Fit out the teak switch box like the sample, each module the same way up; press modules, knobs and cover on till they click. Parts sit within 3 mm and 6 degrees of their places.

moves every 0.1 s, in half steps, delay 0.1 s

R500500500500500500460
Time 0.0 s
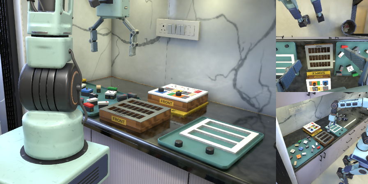C517 R476546499500600500410500544138e454459415

R510516501500508500460
R527542503500520500460
R545564504500538500460
R561578504500552500460
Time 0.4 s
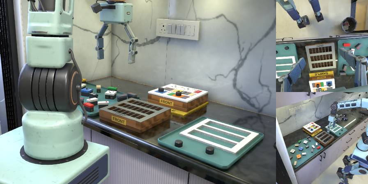C517 R479552499500600500415500553109e454460416

R575578504500564500460
R587576505502576500468
R598570505502582500500
R604560507500584500500
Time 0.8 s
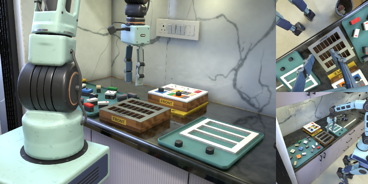C517 R497569500499600500453500588055e458462427

R610548508500584498500
R614538507502582498500
R610526508502572498500
R606518506502564498500
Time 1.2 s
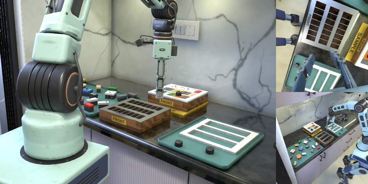C517 R521579501499600500513500599056e465469442

R592510506502550498500
R575504504502536500500
R551500503500522500500
R523500503
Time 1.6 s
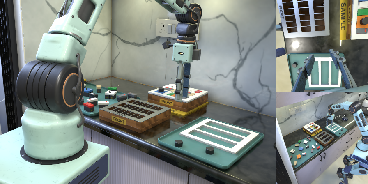C517 R539581502499600500546500589056e475477451

hold
R498500500502500498500
R500500500
hold
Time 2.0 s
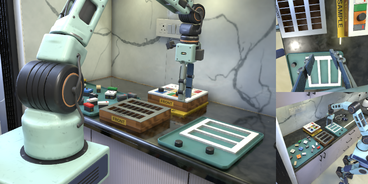C517 R541581502500600500548500588056e476479452

B501501501
B504505504
B508511508
B512517512
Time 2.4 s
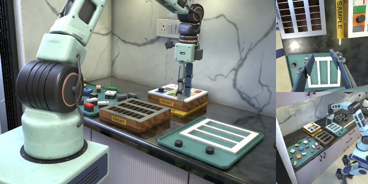C517 R539581505500600500547500588056e475478453

B515522515
B519526518
B521529521
B523532523
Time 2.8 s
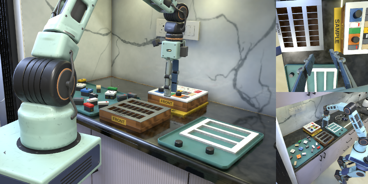C517 R528581520500600500543500590056e467478464

B525535525
B526537526
R500500500 B526537527
B525537527
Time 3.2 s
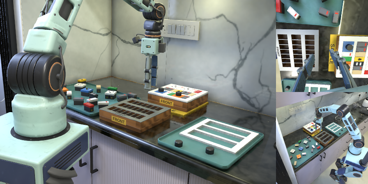C517 R508581542500600500536500593056e453478481

B525535526
B524533524
B522530522
B519528520
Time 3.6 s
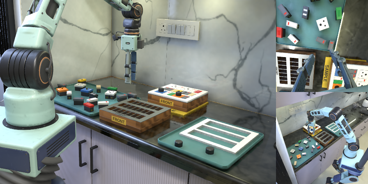C517 R488581563500600500528500596056e437478498

B516523517
B513519513
B510513509
B506508506
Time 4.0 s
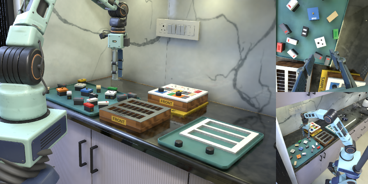C517 R474581574500600500524500597056e425478508

hold
hold
hold
hold
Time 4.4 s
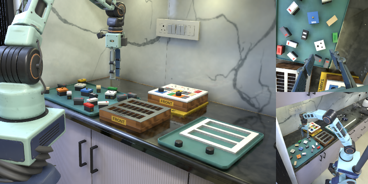C517 R472581576500600500523500597056e422478510

hold
hold
R486524500
R474548501
R474558501
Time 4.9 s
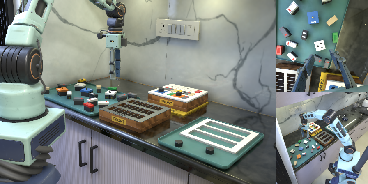C517 R471583576500600500523500597056e422479510

R484554500
R494546499
R500538500
R502528500
